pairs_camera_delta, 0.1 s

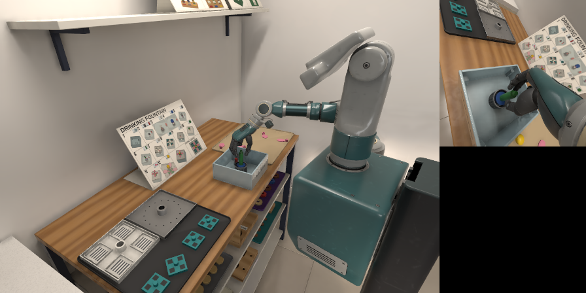R 98 33 1130, 4 87 49, -98 13 -16, 26, tips 15 27 124, 24 67 126, 7 67 125, -10 40 66, -21 40 59. Base. Camera 1565, -3 -88 -48

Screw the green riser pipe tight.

position x=+0 y=+0 z=+1 rotation rx=-1.0 ry=-23.2 rz=-12.7 grip=-5 thumb thumb_x=+0 thumb_y=+3 thumb_z=+0 index index_x=+0 index_y=-5 index_z=-1 middle middle_x=+0 middle_y=-4 middle_z=+0 little little_x=+0 little_y=-1 little_z=+1 | base forward=+0 left=+0 turn_left=+0.0
